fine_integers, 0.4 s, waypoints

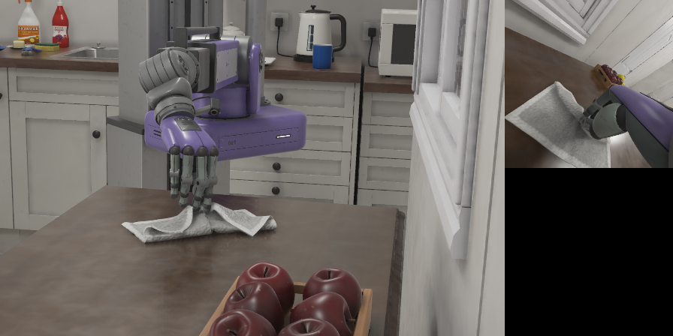R 597 -427 948, 16 -10 -98, 97 -16 18, 0, tips 21 48 121, 21 62 123, 8 51 125, -13 48 120, -28 51 106. Camera 1642 -1134 1299, -77 60 -23, 61 79 3
59747,-42682,94759,22604,19089,940,0,2146,4823,12114,2134,6244,12261,777,5114,12477,-1267,4831,11965,-2786,5063,10632

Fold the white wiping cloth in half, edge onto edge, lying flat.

58329,-42457,93446,22326,19007,1202,0,1978,7460,10443,2067,4587,11778,507,3807,11769,-1267,4824,11964,-2771,5065,10662
